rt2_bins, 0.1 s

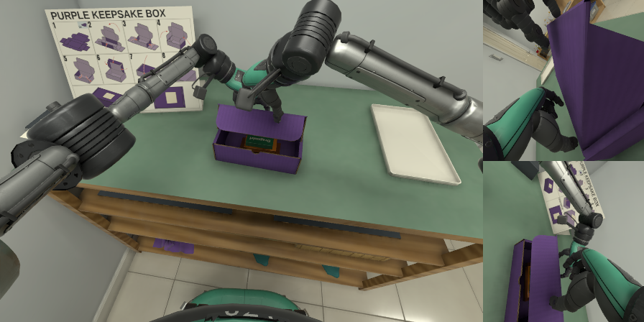R 500 -27 171, 22 -22 -95, 73 69 0, 42, tips 16 7 125, 15 87 126, 6 43 75, -10 40 66, -22 39 60. L 637 -6 58, 25 -18 -95, 23 96 -12, 46, tips 15 -5 124, 15 -89 126, 6 -43 75, -10 -40 66, -22 -39 60. Base. Head 3 47. Camera 119 4 471, 61 3 -79, 5 -100 0

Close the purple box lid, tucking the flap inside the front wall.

0 128 128 127 130 127 130 143 128 128 128 128 128 128 128 128 128 128 128 128 128 128 128 128 128 128 128 128 128 132 128 128 128 128 128 128 128 128 128 128 128 128 128 128 128 128 128 128 128 128
